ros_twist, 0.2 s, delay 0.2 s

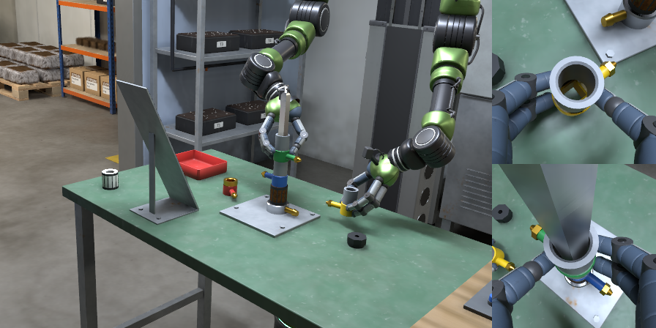R 526 33 162, 52 46 -72, 67 -75 0, 31, tips 0 -25 145, 12 23 146, -12 24 146. L 446 188 51, 60 -35 -72, -50 -86 0, 31, tips 0 24 145, 12 -23 146, -12 -25 146. Base. Camera 1545 848 563, -70 -64 -32, -69 73 5

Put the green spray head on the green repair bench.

right_twist: {linear: {x: 0.000, y: 0.000, z: 0.159}, angular: {x: 0.00, y: 0.00, z: 0.00}}
right_gripper: {position: 0.016}
right_thumb: {thumb_x: 0.000, thumb_y: 0.000, thumb_z: 0.000}
right_index: {index_x: 0.000, index_y: 0.000, index_z: 0.000}
right_middle: {middle_x: 0.000, middle_y: 0.000, middle_z: 0.000}
left_twist: {linear: {x: -0.001, y: -0.002, z: -0.053}, angular: {x: 0.00, y: 0.00, z: 0.00}}
left_gripper: {position: 0.016}
left_thumb: {thumb_x: 0.000, thumb_y: 0.000, thumb_z: 0.000}
left_index: {index_x: 0.000, index_y: 0.000, index_z: 0.000}
left_middle: {middle_x: 0.000, middle_y: 0.000, middle_z: 0.000}
cmd_vel: {linear: {x: 0.000, y: 0.000}, angular: {z: 0.00}}
